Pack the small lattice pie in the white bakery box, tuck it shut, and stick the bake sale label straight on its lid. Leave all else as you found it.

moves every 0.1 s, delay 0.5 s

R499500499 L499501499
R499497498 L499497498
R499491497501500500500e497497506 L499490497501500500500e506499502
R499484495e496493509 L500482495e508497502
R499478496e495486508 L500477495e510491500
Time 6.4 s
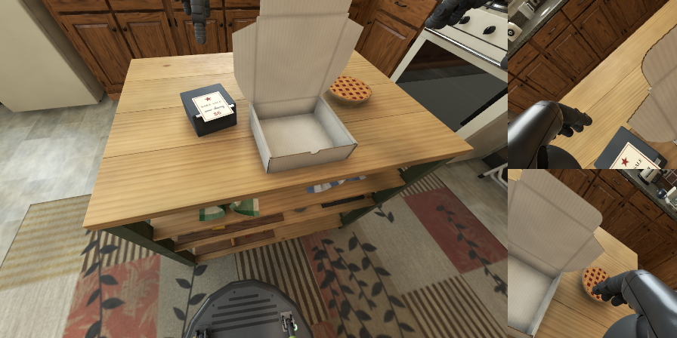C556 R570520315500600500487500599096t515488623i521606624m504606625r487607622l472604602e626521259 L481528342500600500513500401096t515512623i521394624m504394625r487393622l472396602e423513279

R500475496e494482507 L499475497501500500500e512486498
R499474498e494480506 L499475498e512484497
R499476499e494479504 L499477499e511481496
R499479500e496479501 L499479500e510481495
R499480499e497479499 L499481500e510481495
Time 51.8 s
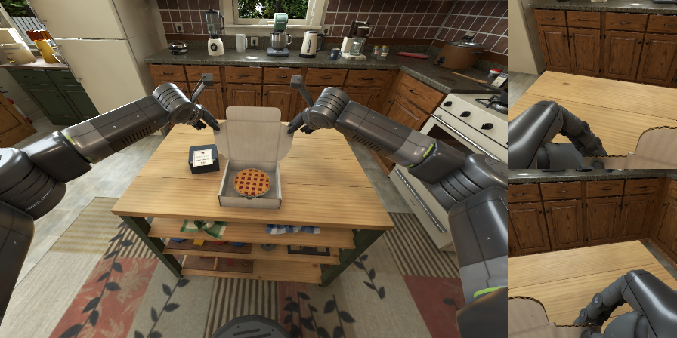C544 R535583388453582533557500582000t514541623i527549625m507558624r490541559l479540553e603563302 L468584391550582528548500412000t515459622i525450625m507441624r490460559l479460553e408555293

R500500496500507500500 L500500496500493500500
R499500495500511500500e492494506 L501500494500488500500
R498501494500515500500 L501500493500485500500t504477490r500498499
R497501493500517500500 L502500493500483500500
R497501492501518500500t509526487m498488494 L502501492500482500500
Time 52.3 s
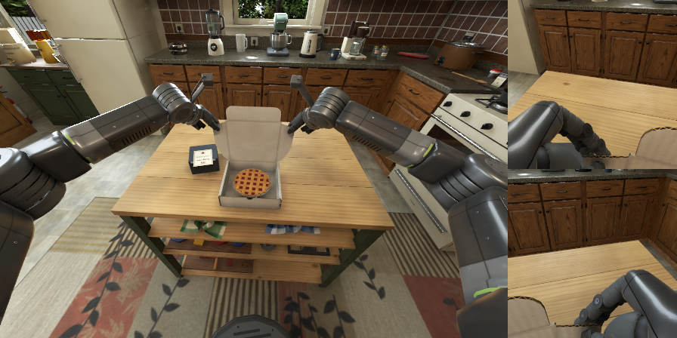C544 R535583388454582534559500581000t514542623i527548625m507559624r490542556l478541551e603563303 L468584391550582529550500413000t515460622i527452624m507442624r490459556l478459551e408555293

R496501491501519500500 L503501491500482500500
R495501490500518500500 L503501489500482500500t507477490m499513494
R494501489499517500500 L504501488500483500500e515493506
R493502487500515500500t512525487m499485493 L506502486500485500500t508478490m498515492
R491503485500511500500 L507502484500490500500
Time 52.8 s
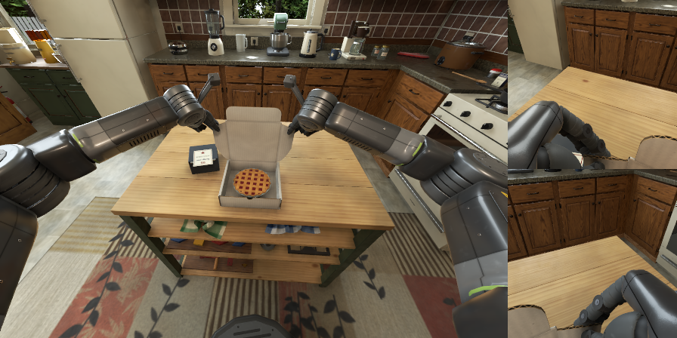C544 R534583386462582543575500566000t513542623i527548625m507560625r490542556l478542551e598562306 L469583389542582539568500427000t514460623i526453624m507441625r490457555l478459551e411553295

R490504483500505500500t513525488i493489494 L508503482500495500500t509479490i493512494m497517491
R488505482500500500500e495499502 L510505480500500500500
R487506482501497500500t513523488i492485492m499484492e498499501 L512506480500503500500
R486507482501495500500 L512508481501505500500i493515492m501514493
R485509482501494500500t511522489i491480490m500487494 L512509481501506500500i492517491m501512494
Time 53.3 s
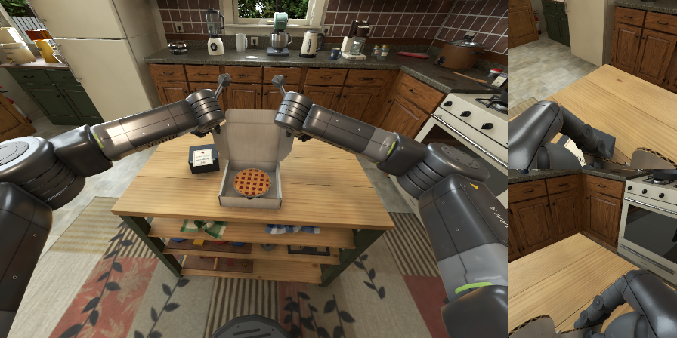C544 R533584380478581554592499539000t511543622i526547625m506562626r490542556l478542551e589562310 L470584383528582551587501451000t513458622i526453624m507439625r490457555l478459551e417552297

R486510483501494500500 L512511481501506500500i493519490m501509495
R486511484501495500500i494478491m500492496 L512512482501505500500
R485513484 L513514482i494519491m500505497e498503499
R485513486500496500500i493476489m499495497 L511514485m499503499e500501500
R487511491 L510512489499503499500
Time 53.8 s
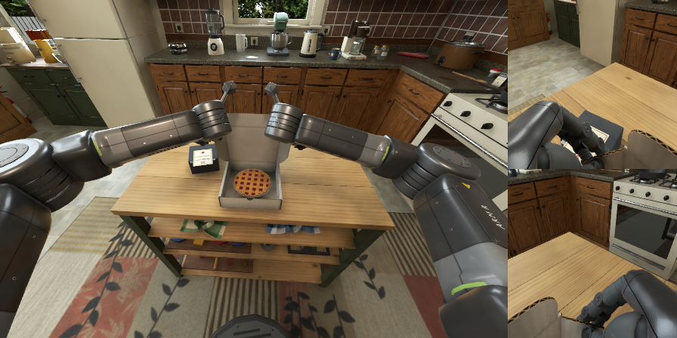C544 R529586372478580555592498540000t515544623i524555627m506558624r490542556l478542551e589564310 L472585375528580552587502450000t515459622i525448626m506444623r490457555l478459551e414554296

R490510495t503524488m500499500 L509510493t502478490i494522490m500500501
R493507498
Rt501523489i495474490m500502502 Lt501480491m500503498
L508506499
R494505501499497501500t499520490i494473489m499495497
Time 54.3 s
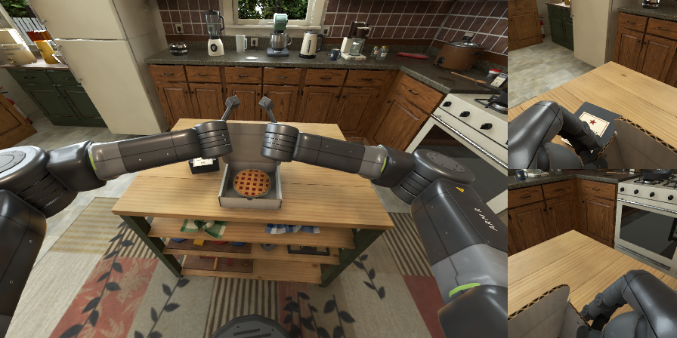C544 R525590366476579557590496543000t521543623i524559628m506553622r490542556l478542551e588567311 L475589368529579554585504448000t519459623i525444627m506449621r490457555l478459551e412556296

hold
Lt499479491m500501500
Rt497522490
R494504500m501499500
hold
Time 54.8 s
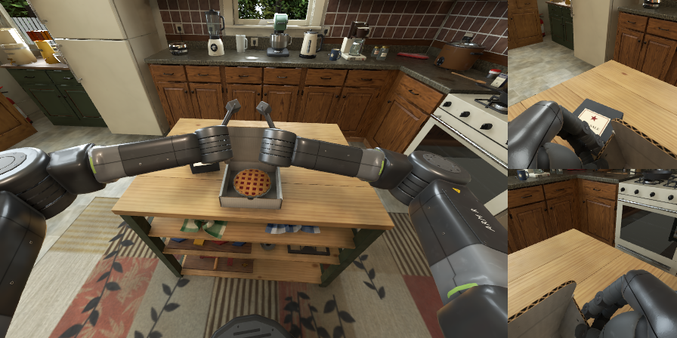C544 R525591365476579557590496543000t523543623i528560628m506553623r490542556l478542551e588567311 L475590367530578554586503448000t520460623i525443627m506450621r490457555l478459551e412556296

R494506498500497500500t496522490 L507508498499503500500
R493509495501497500500 L507510495500503500500
R493513491502497500500 L507515490502504500500t498479490i494523490m500499500
R493517488503496500500t495522489 L507519487503504500500
R493521486504496500500 L507522485504504500500t499479490m500502499
R493523485505495500500e503509497 L507524485505505500500
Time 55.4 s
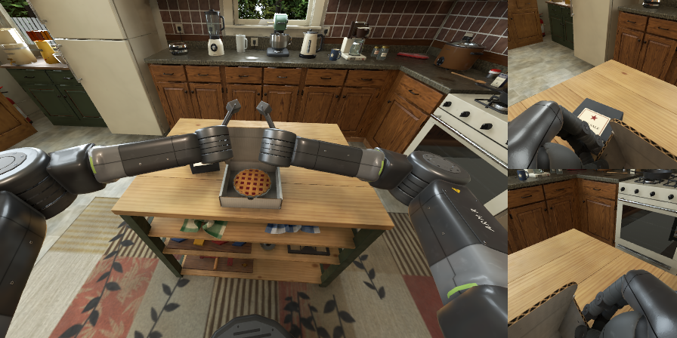C544 R525591364477578558590496543000t522542624i525559628m506551621r490542556l478542551e588567311 L476590367530578555585504448000t519460624i525444627m506450621r490457555l478459551e412556296

R494525486505494500500t495522490e505509496 L506526486505506500500
R495525487506493499500e506510495 L505526487506507500500
R496525488507492499500e507512493 L504526488507507501500
R497526489508492499500e508511493 L503526488508508501500t498478490m499500500
R498526490510492498500t495523489m500499499e508516491 L503527489509509501500e489527488
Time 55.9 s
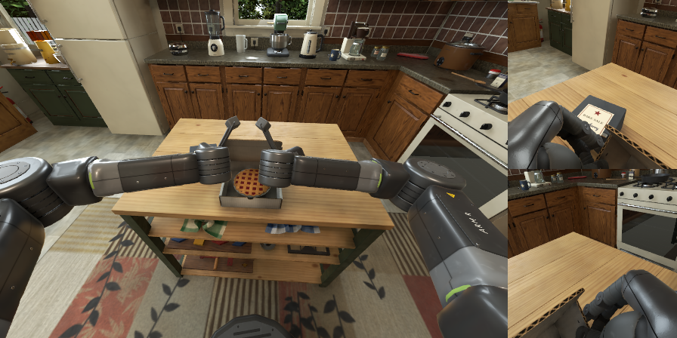C544 R524597359477574564590492543000t520542624i525559628m506551622r490542556l478542551e589572310 L475597361530573561585508448000t519460624i526443627m506450621r490457555l478459551e409561294

R498527490511491497500e508522489 L501527490511509501500t499478490m500501499e489534484
R497522493509492498500e507520489 L502523492509507501500e491529486
R497517495506494498500t496519491i496480492e506515491 L502518495506506502500t498480492i494518493e494520490
R497511497t498508497i499492498m500500501e504510493 L502511497503505502500t499492498i498507498m500500501e496512492
R497506498500496499500t500501500i499501500m500501501e503507495 L502506497t499500500i501499500m499499501e496508494
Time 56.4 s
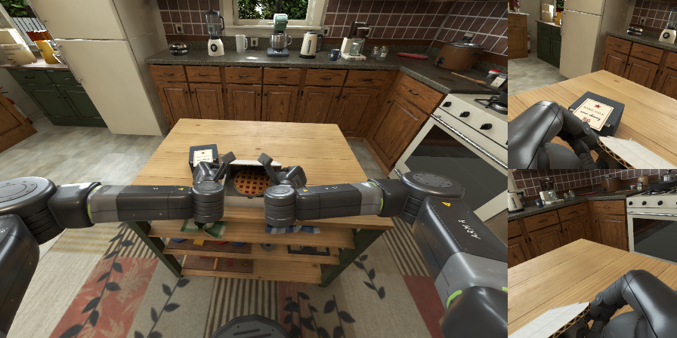C544 R525608353473563573586482547000t519541624i524558628m506551622r490542556l478542551e593579306 L474607355535563569580518443000t519462624i526444627m505451621r490457555l478459551e403571290

R496502499t499500499i498502500m500502500e503504496 Lt500501500i501499500m499498501e497506496
R497501499t499499500i499502500m500503500e503505496 L502502498t499501499i501498499m500497500
R498500499i499501499m500504500e502505496 L501501499t499502499i500499499m500496500
Rt499495500i499504499m500506501r500500501l500500501e501505497 L501501499t499505500i500496499m500494501r500501501l500500501
R499500499t498491500i500512499m500513503r500500503l501498503 L500500498t497509500i499490499m500488503r500502504l500500503
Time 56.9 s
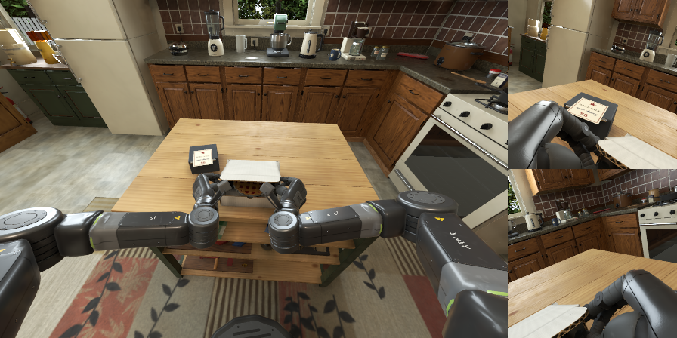C544 R525613351470555578583475550002t520538625i525559628m506551622r490542556l478542551e595587302 L474613353538556574577526441002t520464625i525443627m505451621r490457555l478459551e401582284

R499500498t497492500i500508498r500499503l501497504e501505496 L500499498t497506500i499490498m501490503r500503505l500501503
R500499498i500501498m500506502r500498506l500499504 L499499499500500500500t497503500i499496499m501493503r500501506l501502505
Rt498498500i500496499l500500503 Li499501500m501497502l500501503
Ri500496500r500500503l500500503 L500502499m501498501r500500502l500500503
Rr500500502 Lt499500500i500502500r500500502l500500502
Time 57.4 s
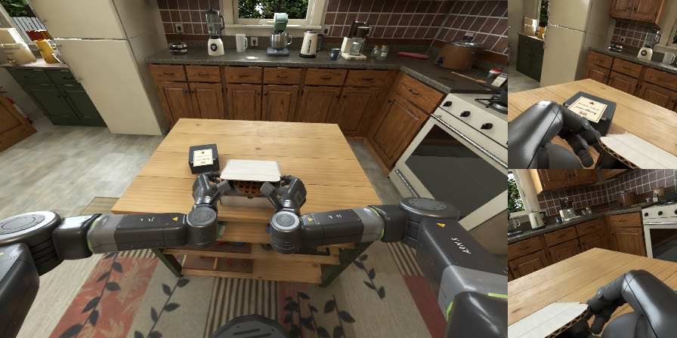C544 R525613350469556577582475552015t518533625i524567627m506559623r490542558l478541552e596590300 L474613352539556573576525440015t519469624i525436626m505442622r490458557l478459552e400583283

Rr500500502 L500501499m500499500r500500502
Ri500499500r500500502l501500501 Li500501500r500500502
Rl501500501 Lr500500502l501500501
Rr500500501 L501500499
R501501499
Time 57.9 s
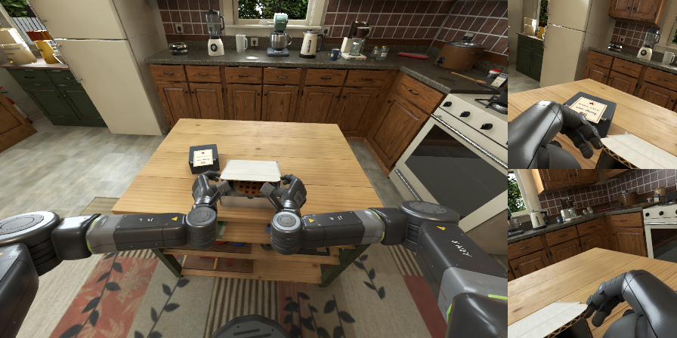C544 R525613350469556576581475552023t516528625i524566626m506566625r490541564l478540558e596591299 L474613352539556573576525440024t515473624i524434625m507435625r490459564l478460558e400583283

Ll500501501
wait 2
R500499495t500498500i500501500m500502501 L499499495
R500496491t500497500i500502500e500505497 L498496490
R502494486499499500500t500493500i500507500m500507500e504509493 L497492482501501501500
R504492484496498501500t500498500i500502500m500502500e509508490 L497488477503502503500t500501500i500499500m500498500
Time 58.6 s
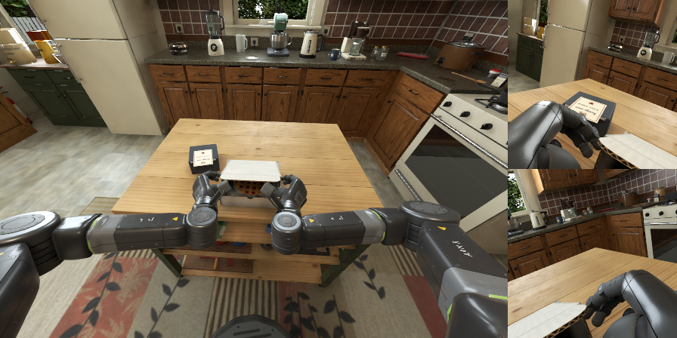C544 R525613350469556577581475552022t515528625i524566626m506566625r490541566l479540559e596591299 L474613352539556573576525440023t515473624i524434625m506434625r490459566l479461560e400583283

R511492488492495503500t500495500i500505500m500505500 L495484474506503506500
R516493494488492505500t500499500i500501500m500501500 L494480473508505510500t500502500i500498500m500498500
R519495499486489506500t500493500i500507500m500507500 L495480473510507512500
R518496503485488506500t500499500i500501500m500501500 L498480475511508512500i500498500m500499500
R516498511484488506500t500494500i500506500m500506500 L505483480512508513500t500501500
R512500521482488506500t500499500i500501500m500501500 L513487485513508514500
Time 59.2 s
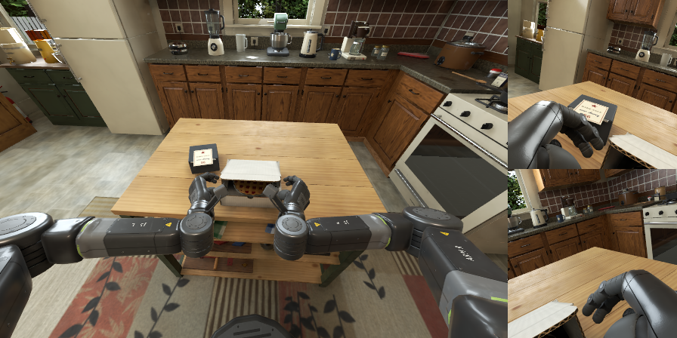C544 R526610344466559573581478555032t515523625i524570626m506570625r490541566l479540559e601593294 L473608345539556574574529439025t515473624i524434625m506433625r490459566l479461560e397581281

R507502532481487506500t500493500i500506500m500506500 L524492491513509515500e514494514
R504504540481486507500t500489500i500510500m500510500 L532496496513510515500e521494519
R502505545481486507500t500485500i500515500m500515500 L537498499514510515500e526495521
R501505548480486507500t500483500i500517500m500517500 L538498499514510515500e527496520
R500505549480486507500t500483499i500516499m500517500 L538498499514510516500e527493519
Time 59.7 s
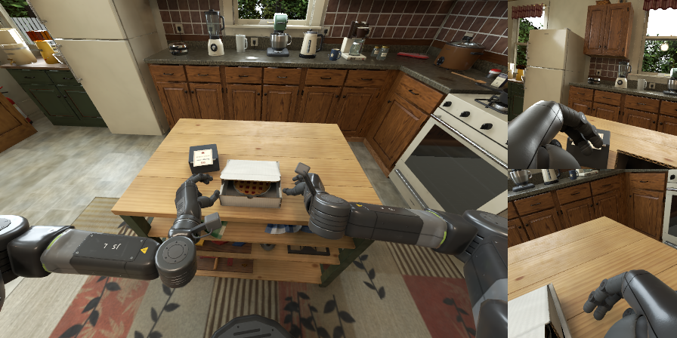C544 R534608346448571547569503572044t515517625i524577626m506577626r490541566l479540559e618580285 L473598333537550579556556439029t515475624i524431625m506432625r490459566l479461560e393578280

R500506546481487507500t500487498i500512498m500513499 L537498499513509515500e526492518
R499506541483488506500 L533498498513509514500e524490515
R499506537484489506500i500503499m500503500 L530499497511508513500e521490512
R498504529488491505500 L523498498509506510500e516491509
R498504520492493503500 L517499499506505507500e512493506
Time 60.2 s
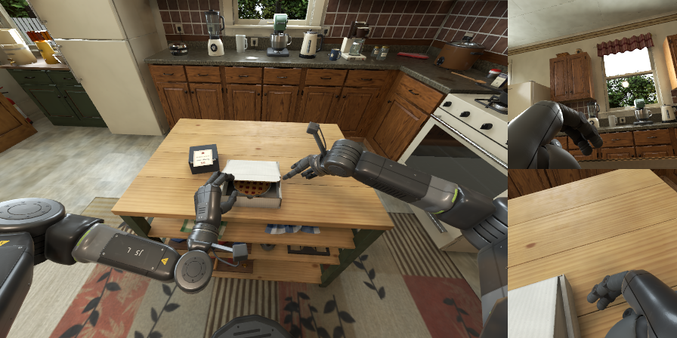C544 R535611369431572502545541579089t515495625i524599626m506599626r490541566l479540559e613575292 L493595331538539584523583450029t515475624i524431625m506431625r490459566l479461560e405576289

R499504510495496501500 L509500499504503504500e506494504
hold
hold
hold
hold
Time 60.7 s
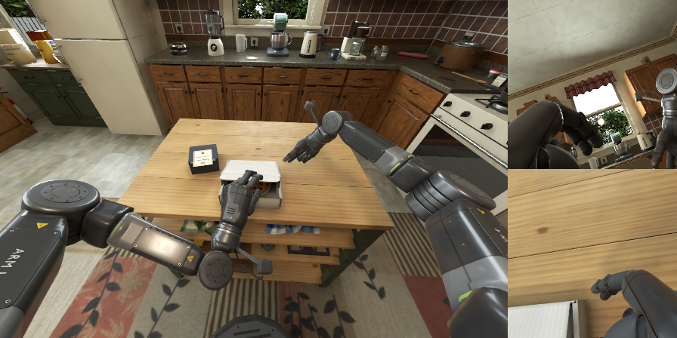C544 R535613385427561471525564572096t515488623i524606624m507606625r490541566l479540559e593574306 L507593331541532585500594465029t515475624i524431625m506431625r490459566l479461560e416572295

L499501499
R499500499
R498500499
L499501499
hold
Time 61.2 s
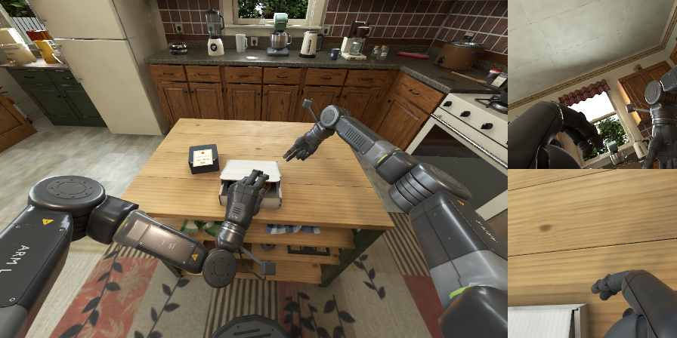C544 R535613386427561469524566571096t515488623i524606624m507606626r490541566l479540559e591573308 L508593331542532585498594466029t515475624i524431625m506431625r490459566l479461560e416572295

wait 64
R495500499 L500501500
R490501500500501501500 L500503501501500500500t500499500i500502500m500501500
R482502502499502502500 L502505503502500500500t500495499m500502499r500500499l500500499
R476503503498502502500 L503506505503500499500t500498500m500502500r500501500
R472502503498502502500 L504506507503500499500t500496499i499502499m500502499
R471502503498503502500 L503507507503500500500t501488497i499506498m500506498r500500497l501499498
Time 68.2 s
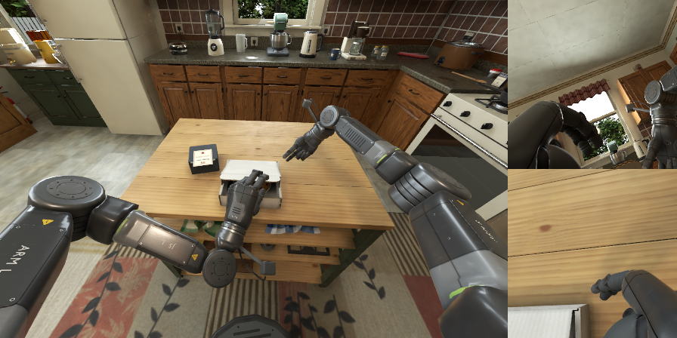C544 R535613386427561469525566571096t515488623i524606624m507606626r490541566l479540559e591573308 L508593331542532585498594466029t515475624i524431625m506431625r490459566l479461560e416572295

R473502502498503503500 L503507507503500500500t500501500i500499500m500499500r500499500l501500500
R477502501498503503500 L504506507503500499500t501495499i500503500m500503500r500499499l501500500
R486502498498504502500 L504504507t499505502i501498501m500499502r500500502l500500502
R494501497498504501500 L503503505501500500500t500500501i500499500m500500501r500500501l500500501
R498501496499505500500 L501502503t501490497i499504499m500505498r500500499l500500499
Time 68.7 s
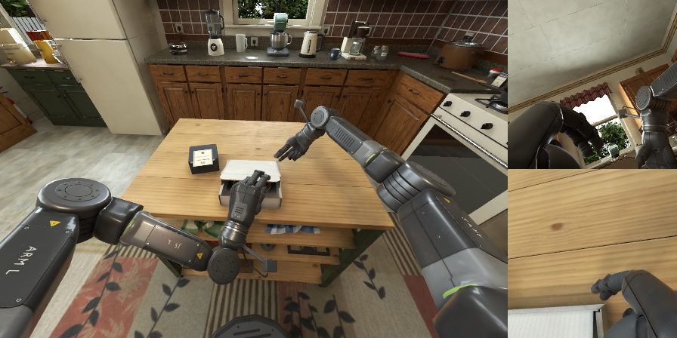C544 R524614388424557470525568569096t515488623i524606624m507606626r490541566l479540559e583574311 L510596334542528586498595470022t515471623i523434625m506434624r490460566l478461559e419574296

R498501496499506500500 L500500501502500500500t500498501i500503501m500504500r499500500l500500501e503496502
R498501497500506500500e508497498 L499499501t499500501m500503501r500500501l500500501
R499500497500506500500 L500499501502500500500t499502502i501502501m500502501r500500501l500500501
R498500497500506500500 L500500501502500500500t500497501i500505500m500504501
R498501497500506500500 L500500500502500500500t500496500i500506500m500505500
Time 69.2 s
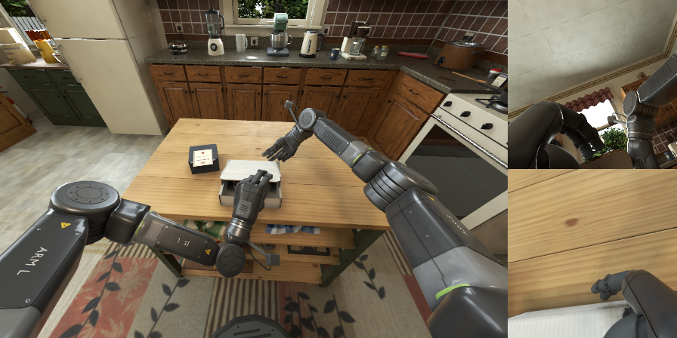C544 R516614388420554473526572564096t515488623i524606624m507606626r490541566l479540559e580575311 L512598338542525587499596473018t515468624i523435625m506436625r490460566l479461560e421576296

R498501498500506500500 L499500500502500500500t500495500i500506500m500505500
R498501497500506500500 L500499500502500500500t500495500i500506500m500506500e498505498
R498501497500505500500 L500499500502500500500t500497500i500506500e496509496
R498500497500505500500 L499500501502500500500t501488495i498506497m500505497r500500498l500500499e496508496
Lt503477489i497511494m499509493r500500497l501500497
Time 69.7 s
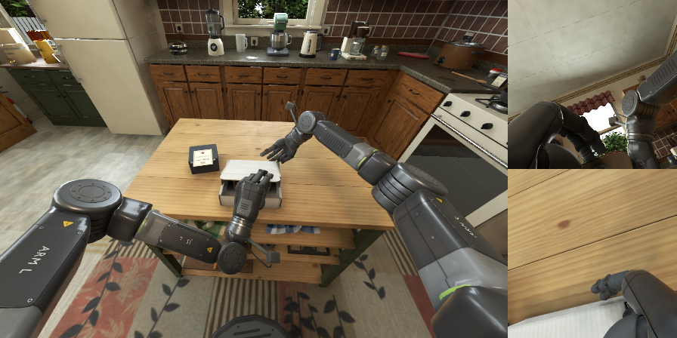C544 R515614387417554483534572560096t515488623i524606624m507606626r490541566l479540559e584576310 L512597339542522588499597476005t515463625i524442626m506443626r490460566l479461560e422576296

L499501500t504469484i496514492m499512491r500500497
Lt504472486r500500497l501500497
Li496516493m497514493r500500497
R499500499500501500500 Lr500500497l500500498
Rm499499500 Lr500500497l500500498
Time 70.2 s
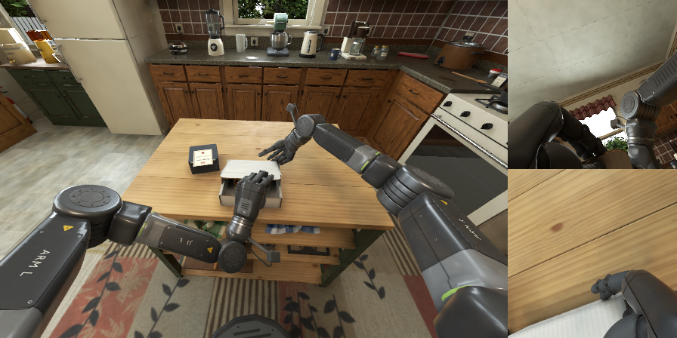C544 R514614387416553490539572557096t515488623i524606624m507607625r490541566l479540559e587576309 L512596340542519589499598479000t515460624i524446626m507447625r490460565l479461559e421579295

R500500499500500500500
Lm499514492r500499497l500499498
hold
hold
Lt503473487r499499499l500499498
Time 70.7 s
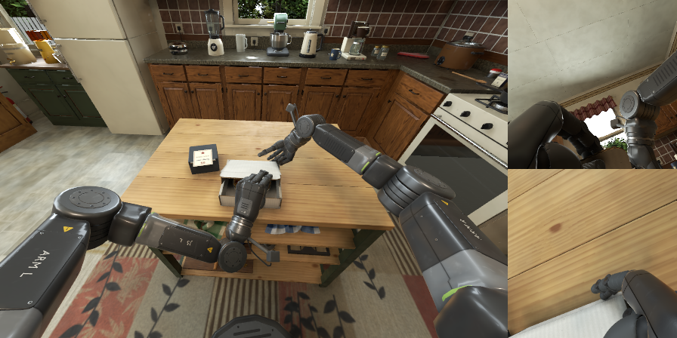C544 R514614387416553491540572557096t515488623i524606624m506607625r490541566l479540559e587576309 L512596340542519589499598479000t515458623i521446625m506447625r490460560l479461555e421579295

hold
L500499500503500499500
L500497502506500499500r500499499l500499499
Rm501500500 L500494504510500499500
L500492506515500499500e504505500
R499501499 L500491507518500499500e503514496
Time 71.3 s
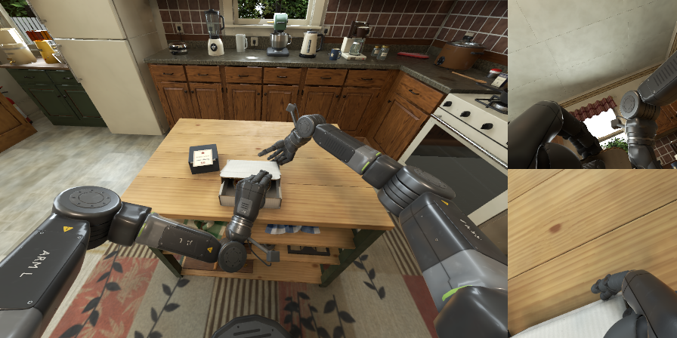C544 R514614387416553490539572557096t515488623i524606624m506606625r490541566l479540559e587576309 L512596340542519589499598480000t515459624i521446625m508447625r490458557l478459551e421579295

L500492508519500499500e503518494
Rm499500500 L500495507520500499500e507514497
L500498505520500499500e511514498
Rr501500501 L500501504520500499500e513516497
R498503497 L500504503519500498500t501474487i499519492m497515491r500499500e515515497
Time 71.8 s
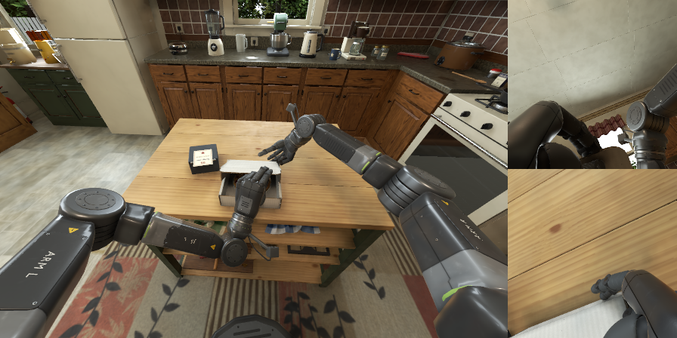C544 R515614387416553491539572557096t515488623i524606624m507607625r490540566l479540559e587576309 L512592343542500591500600500000t515459624i521445626m508447625r490458556l478458550e422582295

L500511502515500499500e516517496
L500518501510500499500e514519493
L499521504503500500500e511517493
L499522508497500500500t501476488m498516490e508511495
L500520512493500500500t501477489e505506498
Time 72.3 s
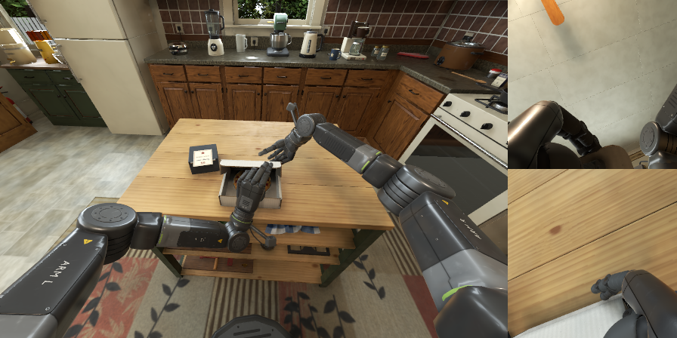C544 R515614387416554490540572557096t515488623i524606624m506607625r490540566l479540559e587576309 L513590345542469586501594533000t516458623i521443626m507447625r490457556l478458550e428591292

L500518513492499501500
Rm500499500r500499500 L499511510494499501500i499516493
L499506506t504473487i500513494m499517492
hold
Li498510496
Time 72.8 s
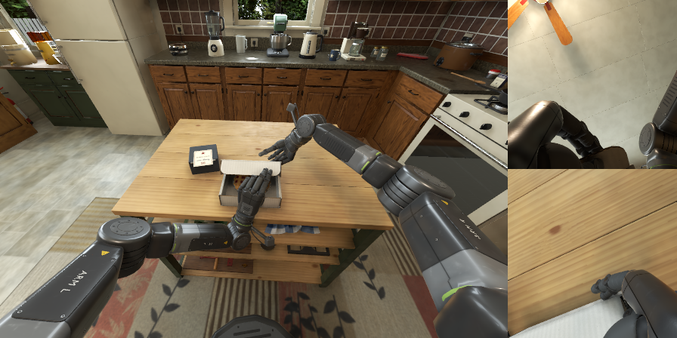C543 R515614388416554491539572557096t515488623i524606624m506607625r490540566l479540559e586576310 L513599347542465584503593537000t514458623i521446625m506445625r490457556l478458550e433599290

Rm499498500r500500499 Li497509497
hold
Rm498498500 Li498511495
hold
hold
